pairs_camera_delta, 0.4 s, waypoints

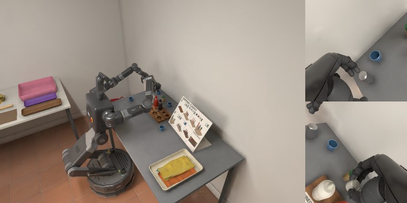R 33 -110 2055, 3 81 58, 62 -47 63, 14, tips 15 33 124, 25 62 125, 7 62 125, -10 43 56, -22 42 51. L -80 -227 2236, 4 81 58, -94 23 -26, 53, tips 15 -13 124, 24 -81 125, 6 -81 125, -10 -40 66, -21 -39 60. Base. Camera 1281, -2 -81 -58

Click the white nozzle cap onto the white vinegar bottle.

R: position x=-32 y=+3 z=+19 rotation rx=-0.1 ry=-2.7 rz=-1.6 grip=-14 thumb thumb_x=+3 thumb_y=+32 thumb_z=-15 index index_x=-4 index_y=-17 index_z=-7 middle middle_x=-1 middle_y=-16 middle_z=-8 ring ring_x=+0 ring_y=+0 ring_z=+0 little little_x=+1 little_y=-1 little_z=+0 | L: position x=+0 y=+0 z=+0 grip=+1 thumb thumb_x=+0 thumb_y=+0 thumb_z=+0 index index_x=+0 index_y=+1 index_z=+0 middle middle_x=+0 middle_y=+0 middle_z=+0 ring ring_x=+0 ring_y=+0 ring_z=+0 little little_x=+0 little_y=+0 little_z=+0 | base forward=+0 left=+0 turn_left=+0.0
